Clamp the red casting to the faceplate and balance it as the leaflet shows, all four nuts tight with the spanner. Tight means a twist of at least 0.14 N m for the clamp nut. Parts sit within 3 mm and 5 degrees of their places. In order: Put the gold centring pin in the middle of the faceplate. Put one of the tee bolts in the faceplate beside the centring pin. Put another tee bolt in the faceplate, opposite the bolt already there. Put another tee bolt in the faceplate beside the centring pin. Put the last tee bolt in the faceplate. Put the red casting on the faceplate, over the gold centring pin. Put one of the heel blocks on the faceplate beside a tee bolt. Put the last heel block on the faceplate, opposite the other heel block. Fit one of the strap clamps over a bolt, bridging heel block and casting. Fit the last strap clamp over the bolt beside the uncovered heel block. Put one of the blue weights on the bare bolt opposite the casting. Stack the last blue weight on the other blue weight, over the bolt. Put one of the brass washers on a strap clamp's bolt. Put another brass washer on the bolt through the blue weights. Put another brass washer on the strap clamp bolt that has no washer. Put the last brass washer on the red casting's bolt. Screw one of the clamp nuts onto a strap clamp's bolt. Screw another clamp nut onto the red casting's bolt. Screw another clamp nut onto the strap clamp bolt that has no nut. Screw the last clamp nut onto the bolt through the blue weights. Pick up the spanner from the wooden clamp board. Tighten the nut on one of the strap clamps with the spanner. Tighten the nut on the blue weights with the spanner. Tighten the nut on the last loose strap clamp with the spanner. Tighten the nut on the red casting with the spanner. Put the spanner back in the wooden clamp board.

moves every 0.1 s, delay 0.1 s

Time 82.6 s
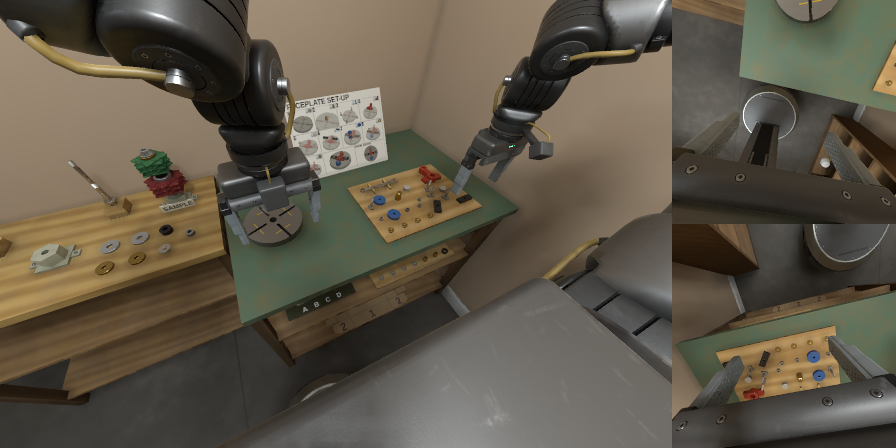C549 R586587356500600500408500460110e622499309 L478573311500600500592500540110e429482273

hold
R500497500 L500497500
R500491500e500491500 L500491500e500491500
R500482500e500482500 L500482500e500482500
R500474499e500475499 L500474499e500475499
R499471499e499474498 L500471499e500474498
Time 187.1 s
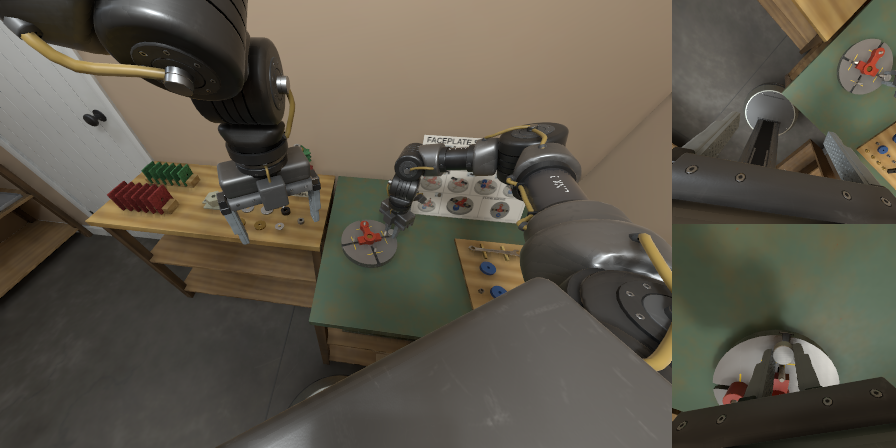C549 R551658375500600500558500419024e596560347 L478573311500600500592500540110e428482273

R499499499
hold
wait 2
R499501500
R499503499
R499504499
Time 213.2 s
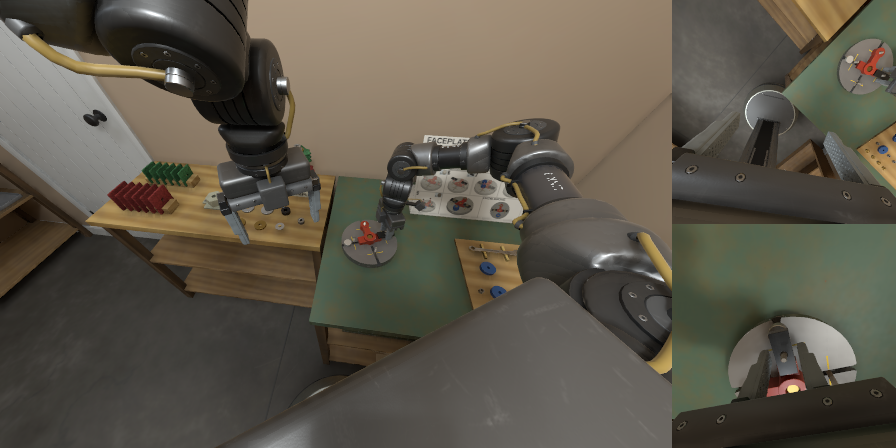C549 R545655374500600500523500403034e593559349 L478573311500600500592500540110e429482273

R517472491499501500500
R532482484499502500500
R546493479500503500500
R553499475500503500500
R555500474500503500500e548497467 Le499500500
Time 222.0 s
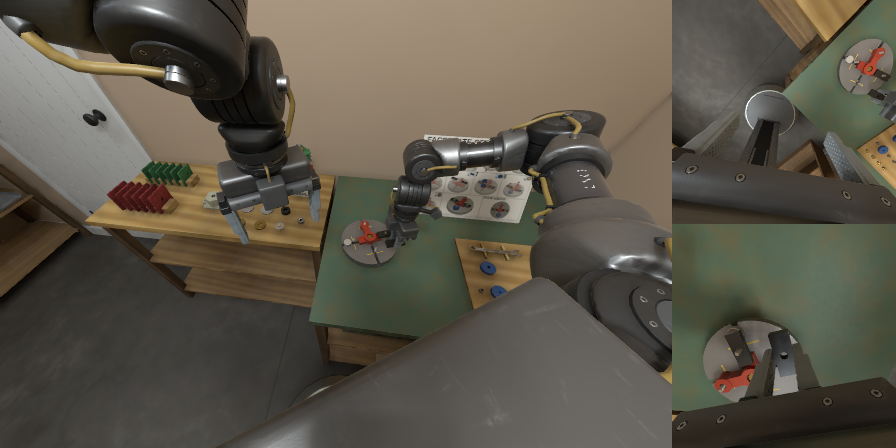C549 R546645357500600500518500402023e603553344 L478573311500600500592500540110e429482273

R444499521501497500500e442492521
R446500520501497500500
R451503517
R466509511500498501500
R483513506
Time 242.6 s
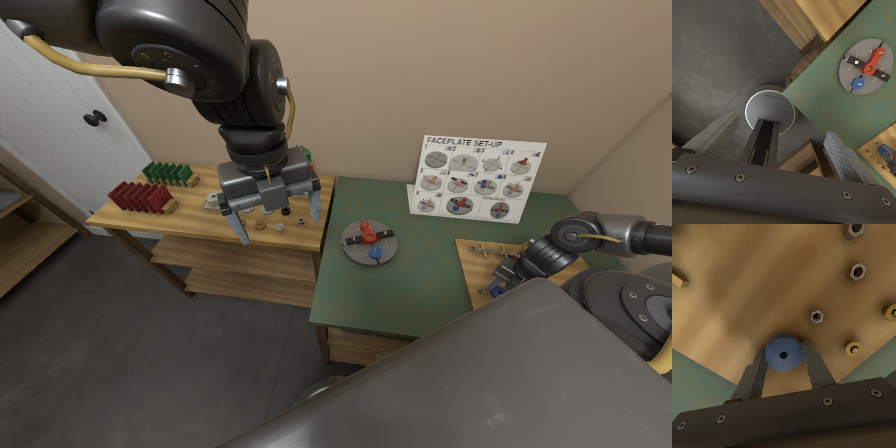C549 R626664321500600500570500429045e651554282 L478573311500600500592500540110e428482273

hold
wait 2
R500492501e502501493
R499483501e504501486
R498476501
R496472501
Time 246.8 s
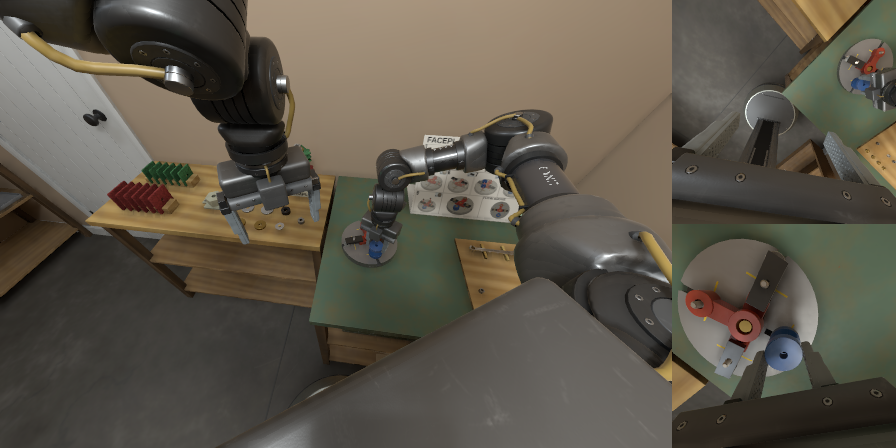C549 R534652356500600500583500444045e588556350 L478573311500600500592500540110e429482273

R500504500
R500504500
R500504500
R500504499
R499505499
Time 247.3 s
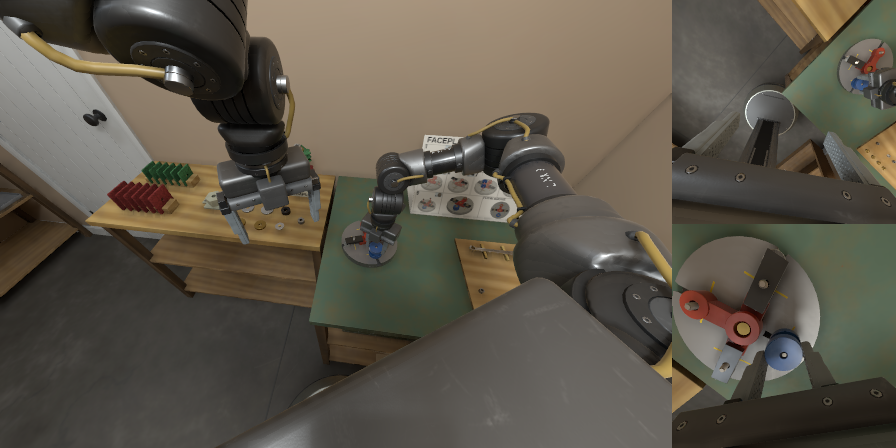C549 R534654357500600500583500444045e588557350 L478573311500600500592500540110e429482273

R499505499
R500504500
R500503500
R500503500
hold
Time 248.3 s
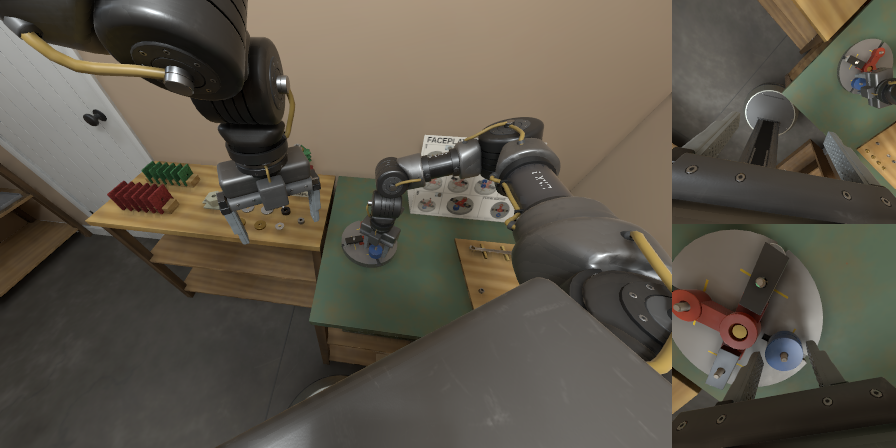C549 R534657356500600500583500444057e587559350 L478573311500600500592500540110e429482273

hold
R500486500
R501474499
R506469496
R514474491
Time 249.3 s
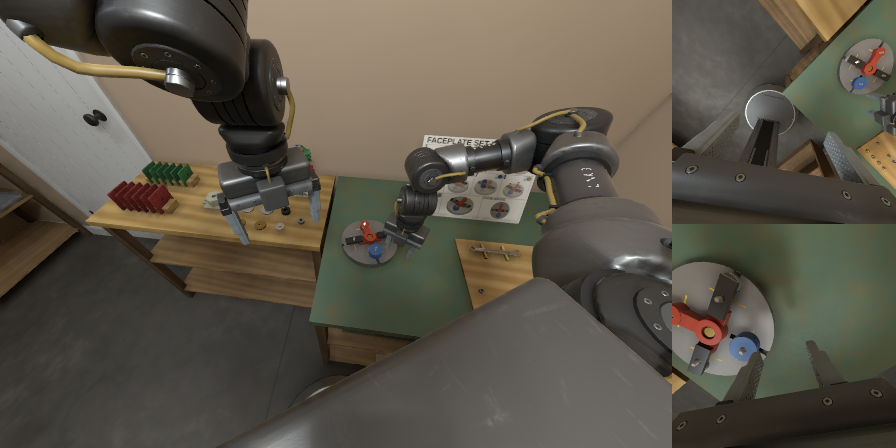C549 R552645346500600501583500444057e604552344 L478573311500600500592500540110e428482273

R548500469
R548500470
R549500470
R548500470500501500500
R549500470
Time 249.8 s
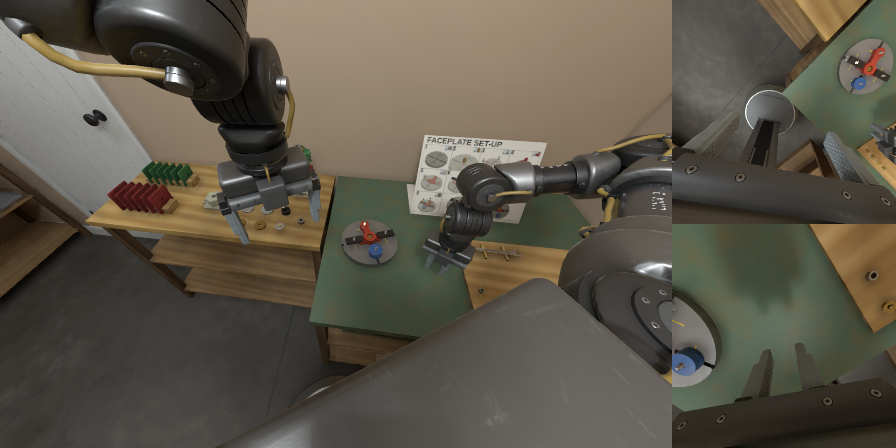C549 R573645332500600501583500444030e629553325 L478573311500600500592500540110e429482273

R549500469
R549500469
R547501470500501500500
R546504471
R541515475
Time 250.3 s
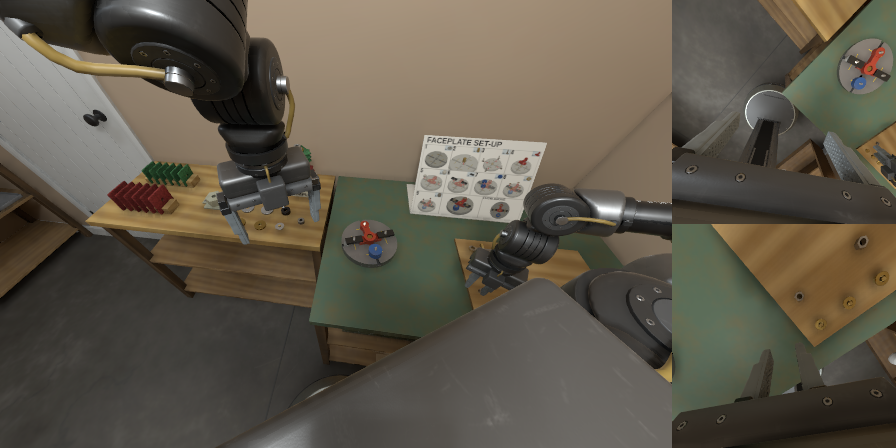C549 R600646316499600501582501442030e648554293 L478573311500600500592500540110e428482273

R533525480
R520529488
R509526495
R502515499
R500505500
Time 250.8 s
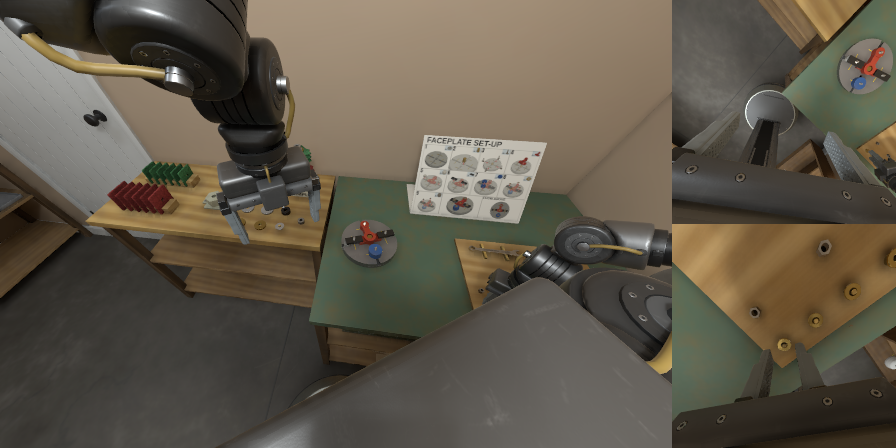C549 R611657309500600501582501442030e652553277 L478573311500600500592500540110e428482273

hold
hold
hold
hold
R499500501
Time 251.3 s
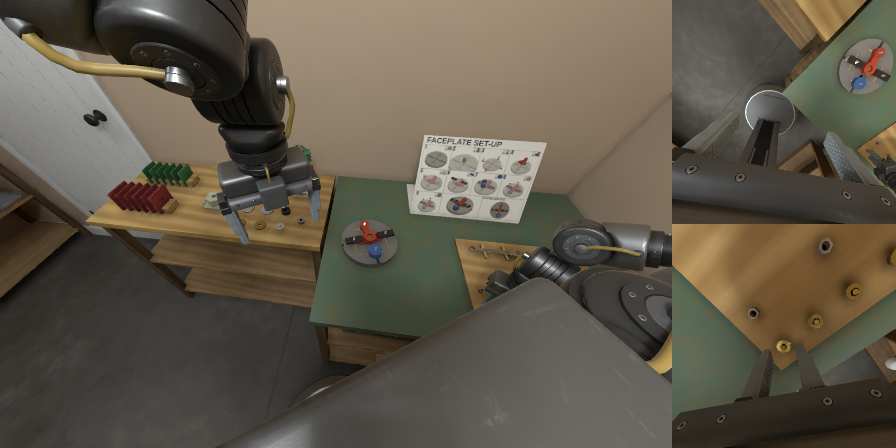C549 R611658309500600501582501442030e652553278 L478573311500600500592500540110e429482273

hold
hold
hold
R500505500
R500510500499501499500
R500512500
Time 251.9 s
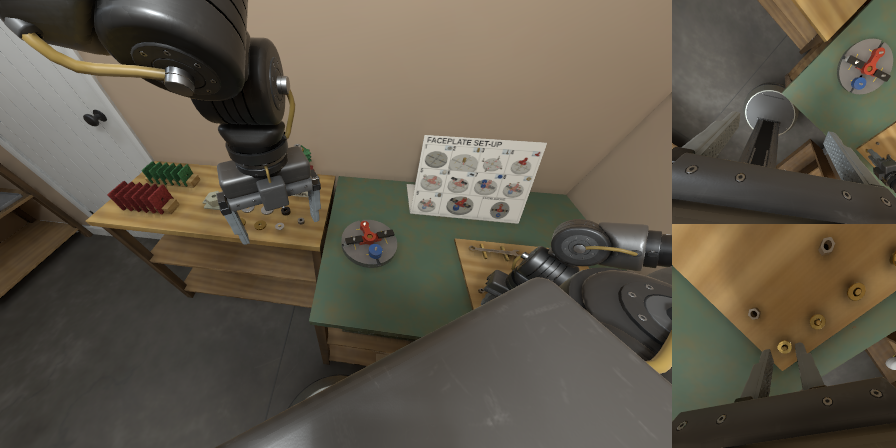C549 R611658309500600501582501442030e652553278 L478573311500600500592500540110e429482273

R500510500e498499511
Re498497507
hold
hold
R500500500
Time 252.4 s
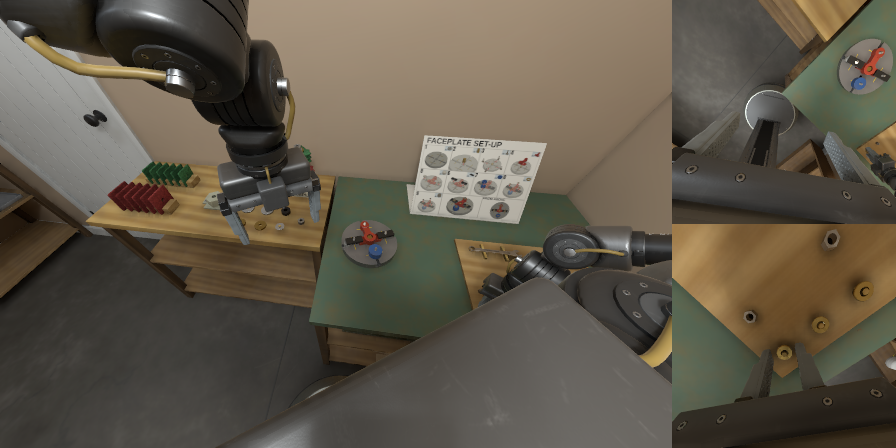C549 R611662309501600500581499442030e651553283 L478573311500600500592500540110e429482274

R500500500500500500470
hold
hold
hold
hold
hold
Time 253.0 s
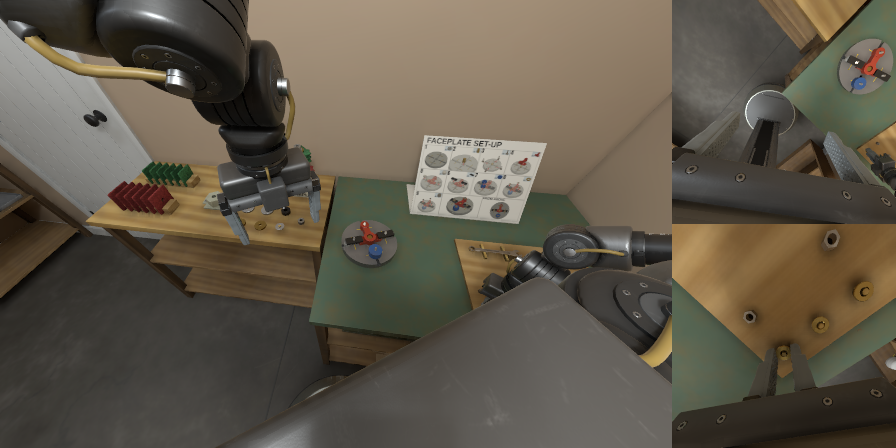C549 R611663309501600500581499442018e651553283 L478573311500600500592500540110e428482274

R500494500
R499488500500499501500
R498480500
R496474502
R490470506
R481471511
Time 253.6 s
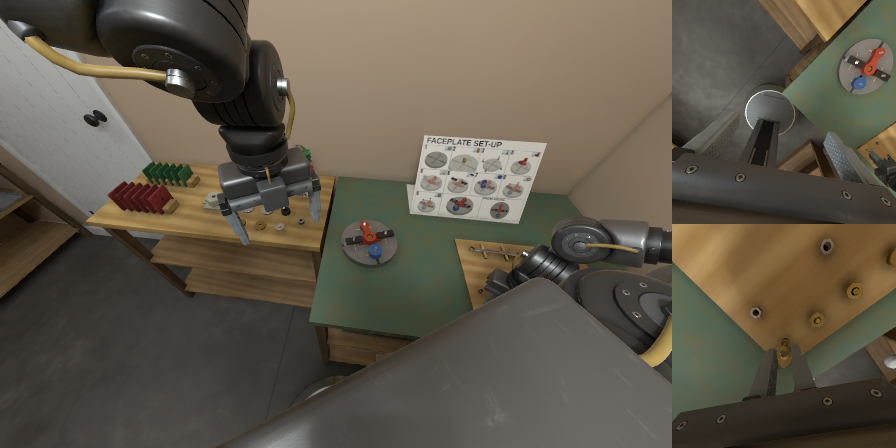C549 R610655309499600500582500442018e652552279 L478573311500600500592500540110e428483274

R468478519
R458487525500501500500
R452495529
R449498530
R449500530
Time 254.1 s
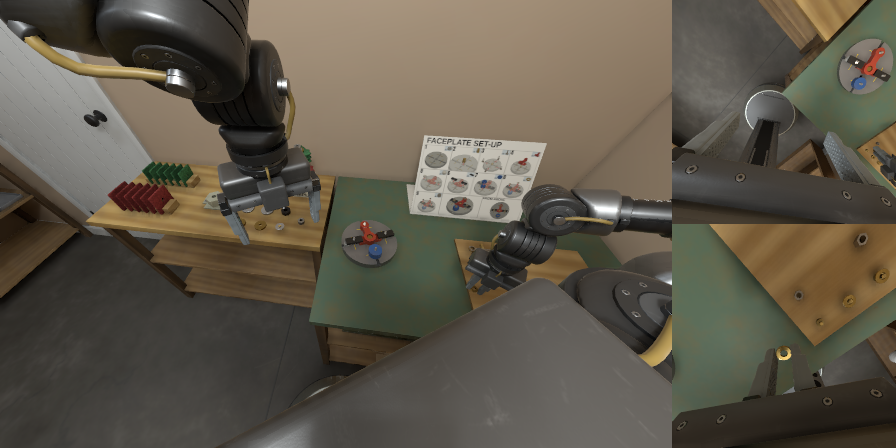C549 R595646319500600500581500442018e646553297 L478573311500600500592500540110e429482273

R449500529
R449500529e454502558
R448499530
R448499531e448495549
R448500530e448495543
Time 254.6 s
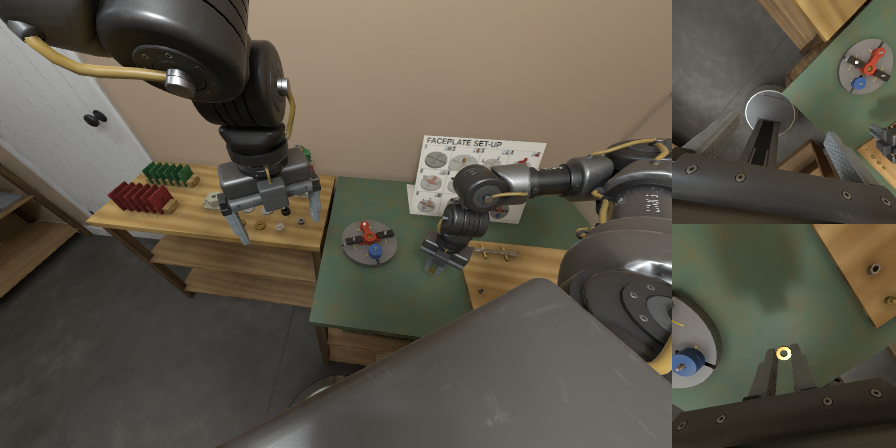C549 R569646333500600500581500442018e625556328 L478573311500600500592500540110e428482274

R448500530
R449500529e446493533
R449499530500501500500e445489530
R449499531
R448499531
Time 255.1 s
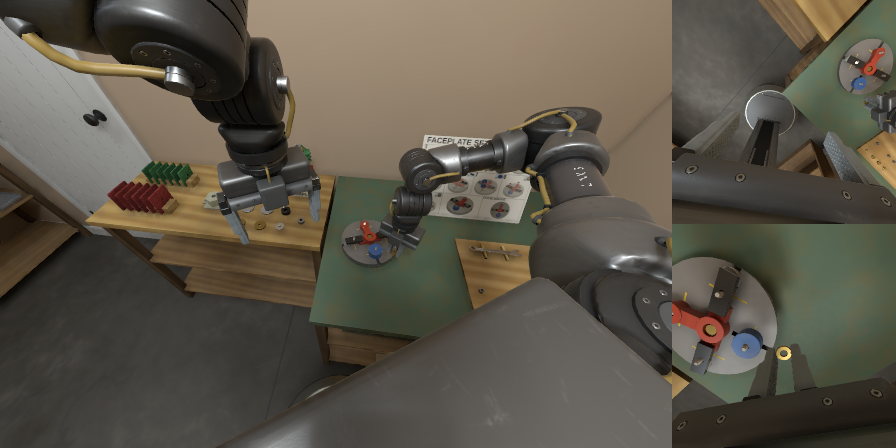C549 R546646347500600500581500441018e599552346 L478573311500600500592500540110e429482273

R449500529501500500500
R452501528
R457503525
R470509517
R484514509
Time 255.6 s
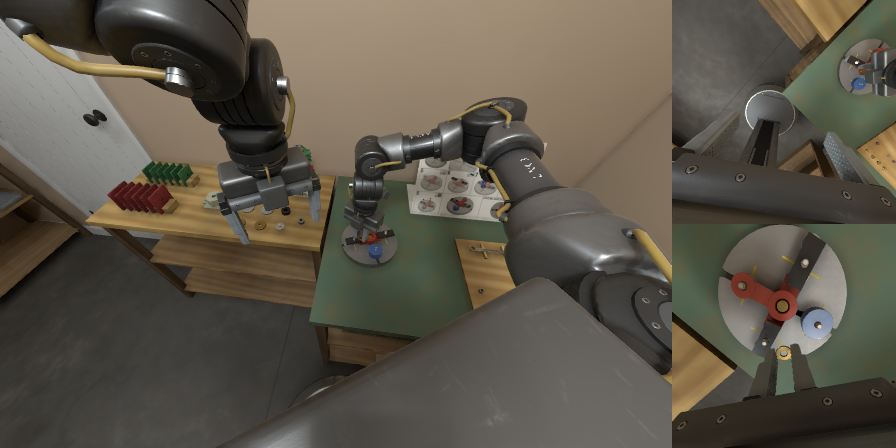C549 R520646363500600500581500441018e574552354 L478573311500600500592500540110e429482273

R495512503
hold
R501500500
hold
hold
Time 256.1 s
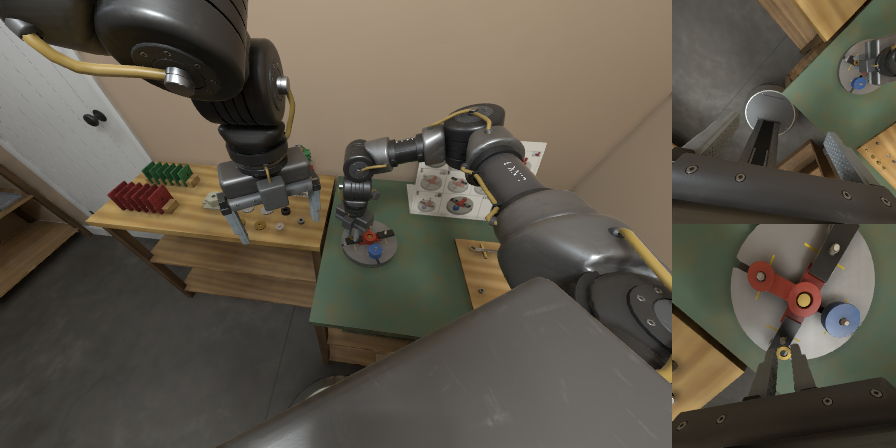C549 R515650365500600500581500441018e569555355 L478573311500600500592500540110e428482273

R501500500
R502501502
R503502503
R503502503
R503502503
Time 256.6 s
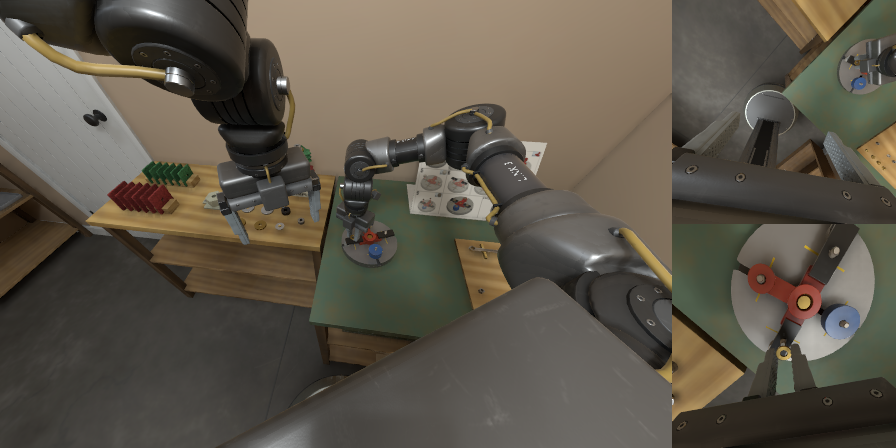C549 R516651366500600500581500441018e569555355 L478573311500600500592500540110e429482273

R502502503
R502503502
R501504501
R501505500e499499500
R500505500
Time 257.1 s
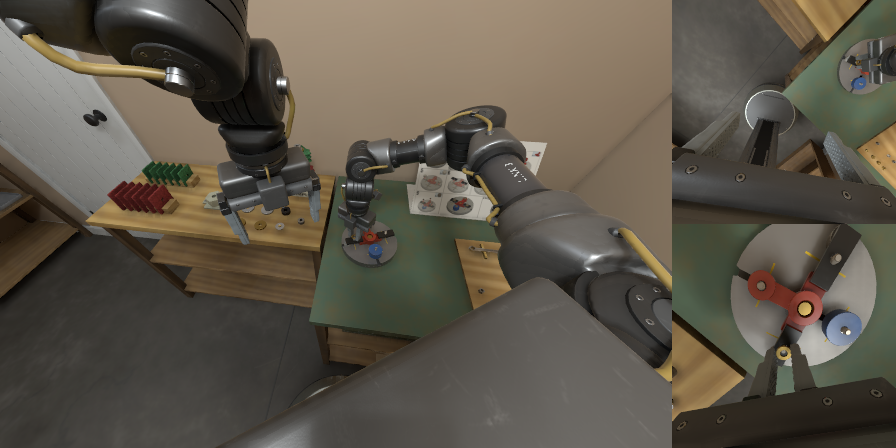C549 R517652367500600500581500441018e570556355 L478573311500600500592500540110e429482273

R499505500
R500505499
R500504500
R500502500
R500501500500500500512
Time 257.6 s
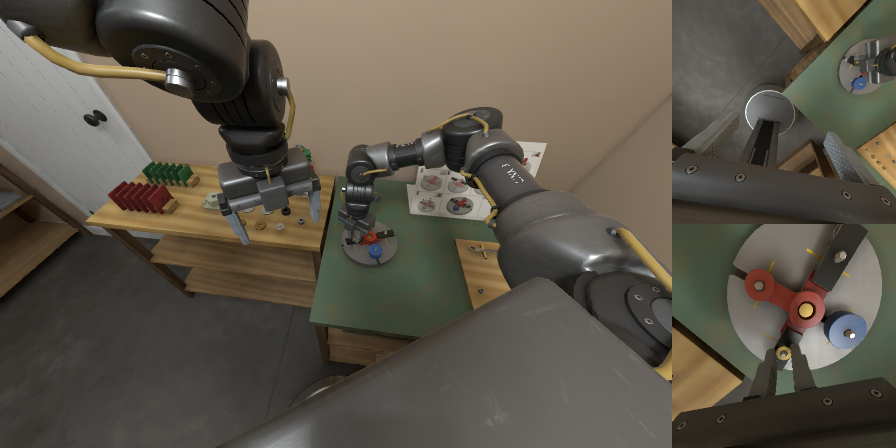C549 R517655367500600500581500441018e569557355 L478573311500600500592500540110e429482273

hold
hold
hold
hold
hold
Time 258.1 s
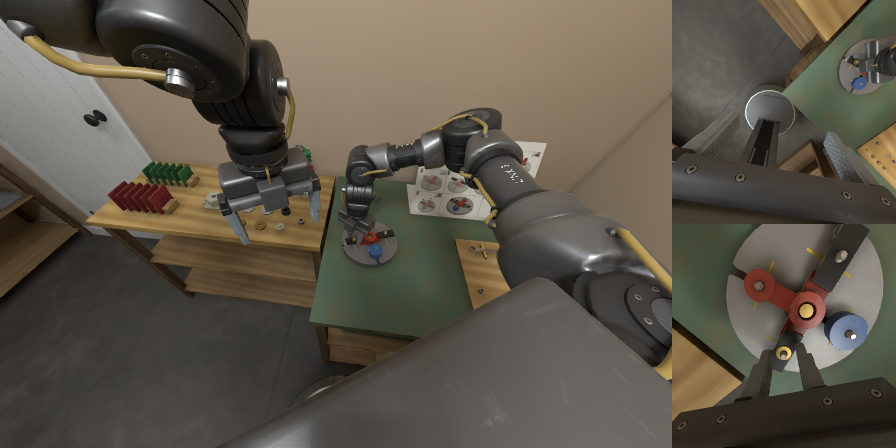C549 R517655367500600500581500441030e569557355 L478573311500600500592500540110e429482273

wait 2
R499492500
R501484499
R507477495
R518476490500501500500
R532483482
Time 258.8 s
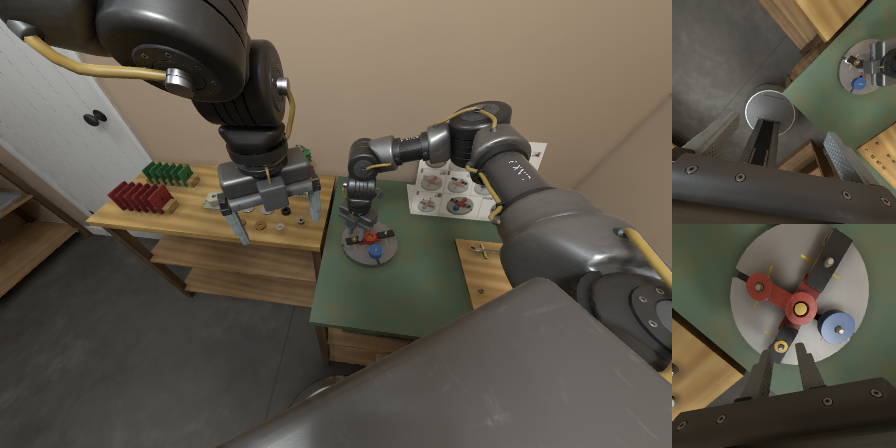C549 R519649366500600500581500441030e571554354 L478573311500600500592500540110e429482273

R545493475499502500500
R553499471499502500500
R554500470499502500500
R554500469500502500500e554499478
R553500469e552498475
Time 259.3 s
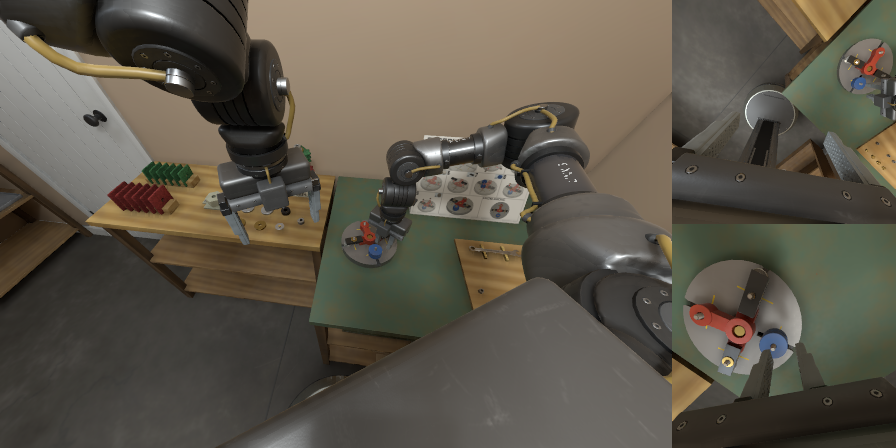C549 R539646355500600500579500438030e594552348 L478573311500600500592500540110e428482273

R553500469500502500500
R553500470
R554500470499502500500
R553500470
R553500470499502499500
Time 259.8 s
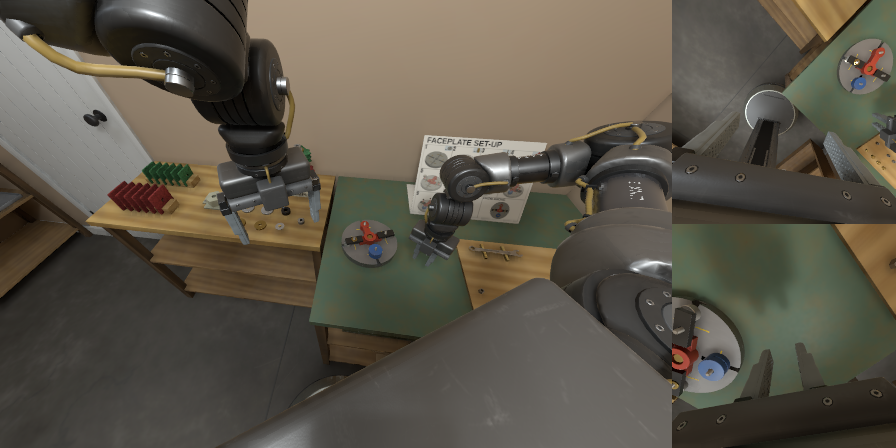C549 R569645338499600500577501436030e621552332 L478573311500600500592500540110e428482273

R553500470500502499500
R553500470500502500500
R553500469500502500500
R552500470
R553501470500502499500
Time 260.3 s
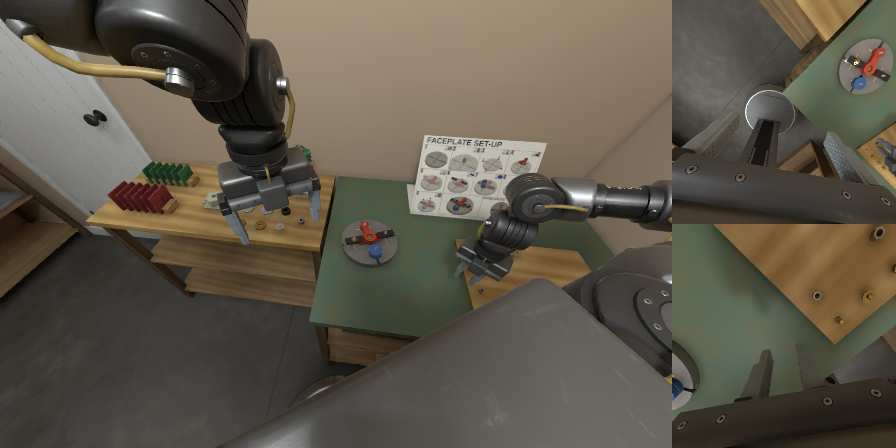C549 R595645323499600500575501433030e644554302 L478573311500600500592500540110e428482273

R553501470e520492431
R553502471500502500500e514489433
R547512474500502500500e509492445
R539524478e504500462 Le500501498
R524529486e501504483 Le500499500
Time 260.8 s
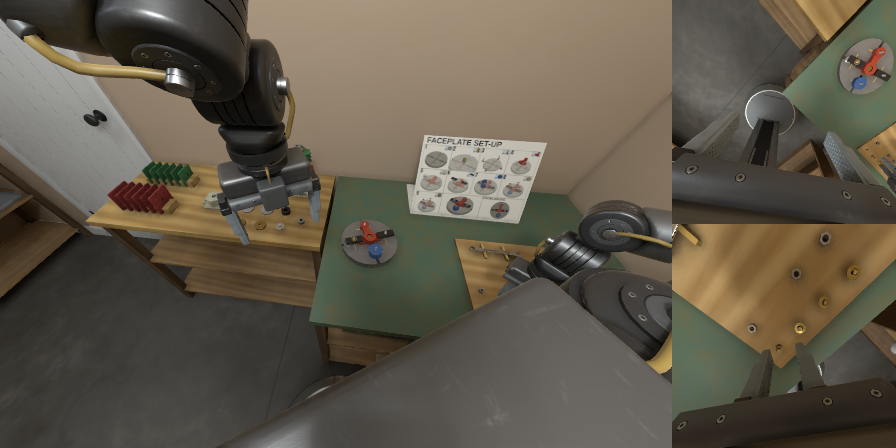C549 R620649310499600500572501431030e653551269 L478573311500600500592500540110e429482274

R512527494e499507498
R503517499
hold
hold
hold
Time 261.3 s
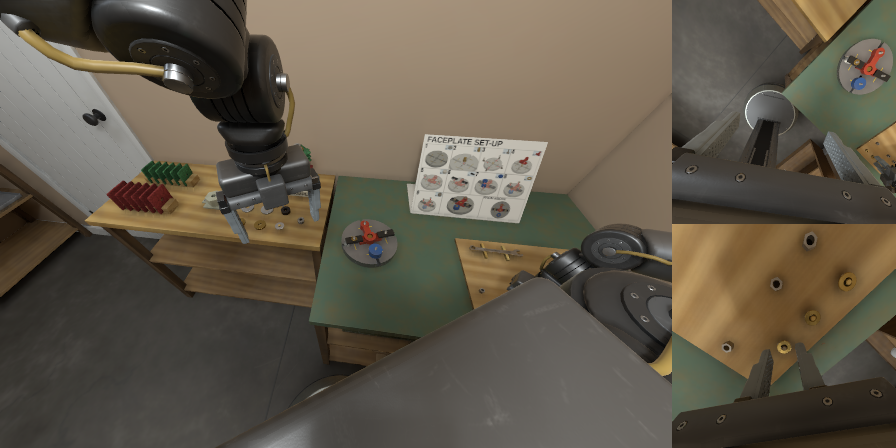C549 R625657307500600500573500431030e653553265 L478573311500600500592500540110e429482273

R500500500
R500503500 L500500500
R499508500
R499511500
R499511500
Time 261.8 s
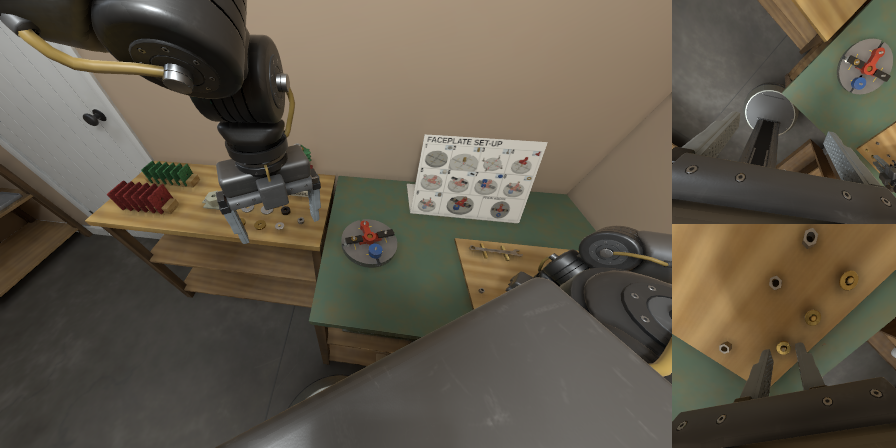C549 R625659306500600500573500431030e653553266 L478573311500600500592500540110e429482273

R500507500
R500503500
hold
hold
R500500499500500500470
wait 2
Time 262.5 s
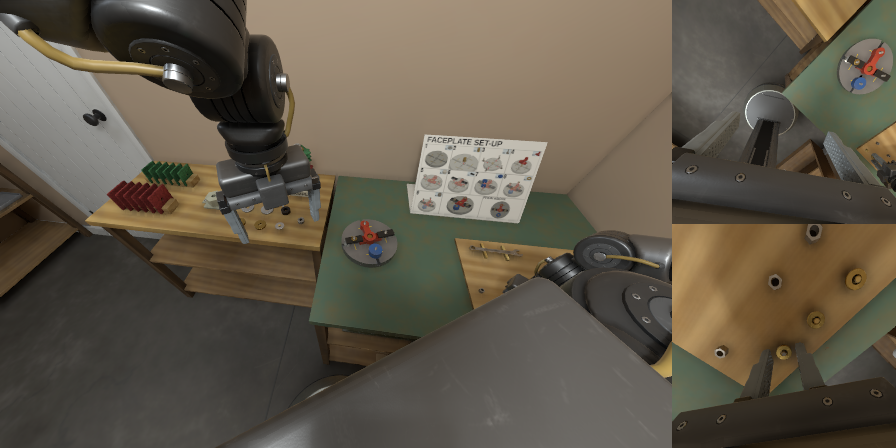C549 R625662307500600500572500431030e653554268 L478572311500600500592500540110e429482273

hold
hold
hold
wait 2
R499494500
R499487501
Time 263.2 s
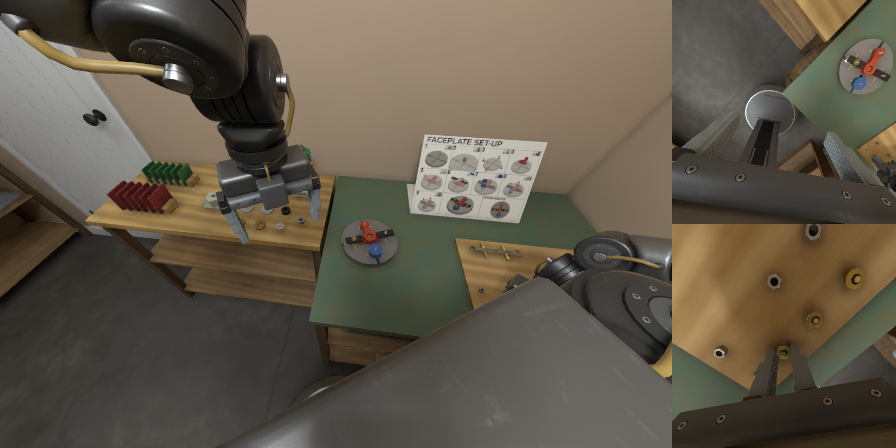C549 R625662306500600500572500431018e653554268 L478572311500600500592500540110e429482273

R498478501
R495473502
R487470506e500496500
R478471511
R465479519
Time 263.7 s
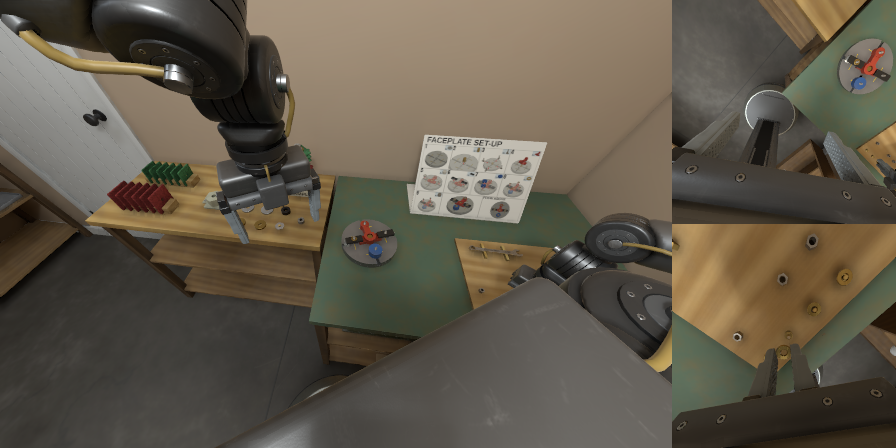C549 R621650308500600500572500431018e653551265 L478573311500600500592500540110e429482273

R455488524
R448495528
R446499528
R445500528
R446500528
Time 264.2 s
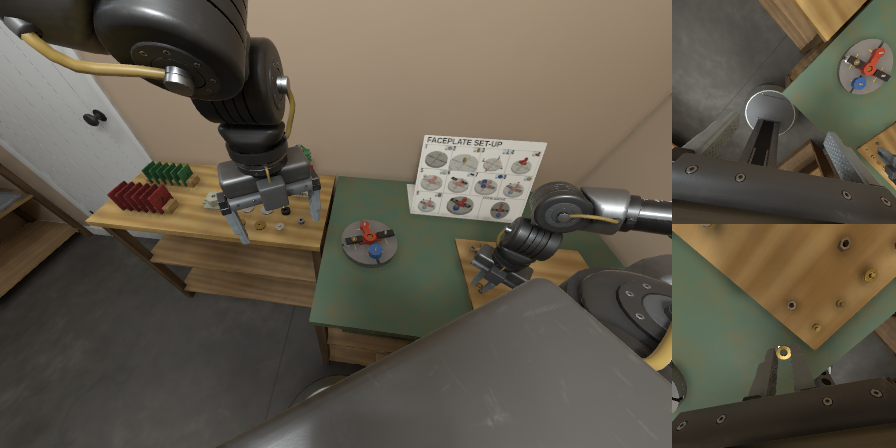C549 R598646320500600500573500431018e649552291 L478573311500600500592500540110e429482273

R445499528
R446500528e456503564
R445500529
R445499529
R445500527e448497548
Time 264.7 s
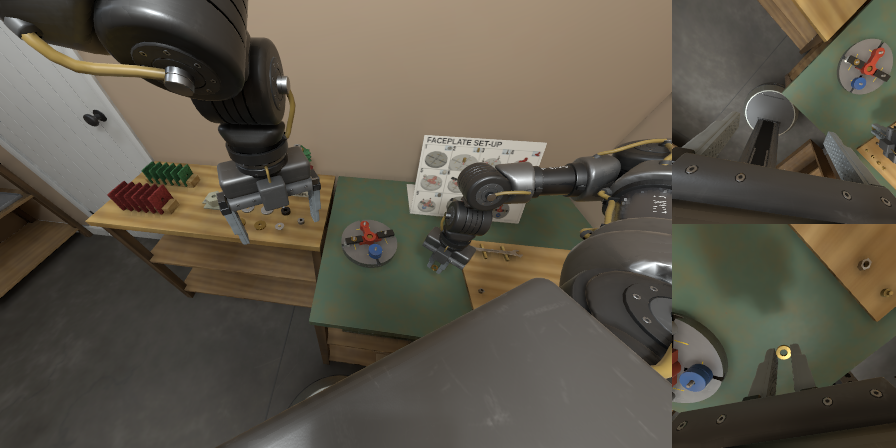C549 R572646335500600500572500431018e629555324 L478573311500600500592500540110e429482273

R445500528e445493544
R446499529e444493538
R446499528
R448500527
R454503524
